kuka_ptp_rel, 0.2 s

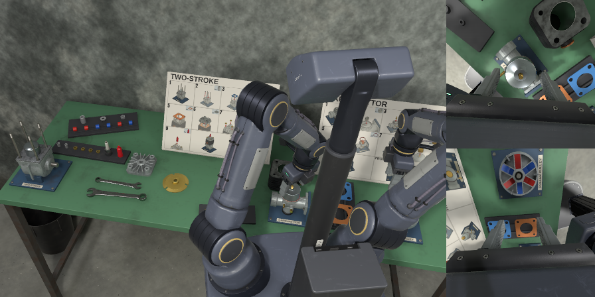R joints 1 -6 -19 125 -25 57 97, 283 -351 201, 0 0 -100, -97 26 0, 56. L joints -60 44 -11 109 -21 44 96, 334 -67 134, 15 8 -99, 49 -87 0, 72. Torso joints 509. Base. Camera -546 266 1137, 73 -9 -68, -10 -99 2

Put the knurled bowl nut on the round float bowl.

R: PTP_REL {A1 0.03, A2 0.05, A3 -0.05, A4 -0.05, A5 0.04, A6 -0.02, A7 -0.09}
L: PTP_REL {A1 -0.59, A2 -3.86, A3 -0.30, A4 -0.67, A5 0.86, A6 4.67, A7 -0.31}
L: GRIP(40.4)
